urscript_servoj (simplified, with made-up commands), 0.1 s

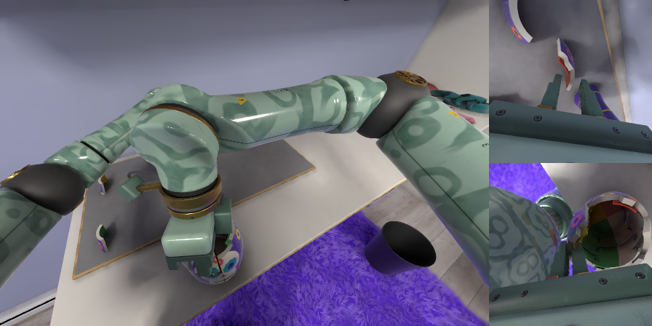R joints 110 6 -85 114 -97 103 -12, 282 43 160, -30 3 -95, 95 -3 -31, 7. L joints 87 15 -64 53 90 -95 -48, 714 138 57, 30 -12 -95, 89 -32 32, 30. Torso joints 237. Base. Camera 193 -9 459, 71 -8 -70, -11 -99 0
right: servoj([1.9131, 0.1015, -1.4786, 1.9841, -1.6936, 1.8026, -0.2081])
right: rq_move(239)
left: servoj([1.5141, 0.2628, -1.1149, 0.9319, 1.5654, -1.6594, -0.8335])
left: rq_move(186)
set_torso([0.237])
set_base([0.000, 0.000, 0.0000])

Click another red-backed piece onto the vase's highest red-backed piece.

right: servoj([1.8721, 0.1056, -1.5002, 1.9963, -1.7378, 1.7902, -0.2004])
right: rq_move(255)
left: servoj([1.5006, 0.2345, -1.1169, 0.8711, 1.5310, -1.6067, -0.8816])
set_torso([0.236])
set_base([0.000, 0.000, 0.0003])
